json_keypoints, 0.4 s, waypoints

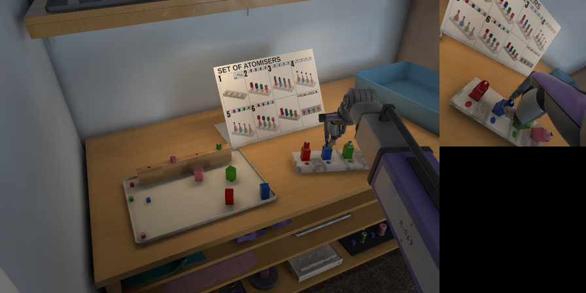R 571 -457 893, 0 0 -100, 76 -65 0, 2, tips 15 34 122, 16 63 122, 6 38 89, -9 33 81, -18 34 71. Base. Camera 170 331 1466, 63 -52 -57, -66 -75 -5
{"arm": {"points": [571.0, -456.3, 1012.5, 563.0, -449.7, 892.5, 579.6, -463.8, 892.6], "thumb": [14.6, 33.9, 122.0], "index": [15.8, 63.0, 122.3], "middle": [5.9, 38.5, 89.1], "ring": [-8.6, 32.7, 81.4], "little": [-18.1, 33.6, 71.5]}, "base": [0.0, 0.0, 0.000]}

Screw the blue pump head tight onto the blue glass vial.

{"arm": {"points": [571.8, -455.6, 1012.2, 561.2, -446.9, 892.1, 582.9, -465.3, 892.2], "thumb": [9.6, 30.1, 122.0], "index": [21.3, 67.7, 122.7], "middle": [5.8, 39.0, 89.1], "ring": [-8.6, 32.8, 81.0], "little": [-18.1, 33.2, 71.1]}}
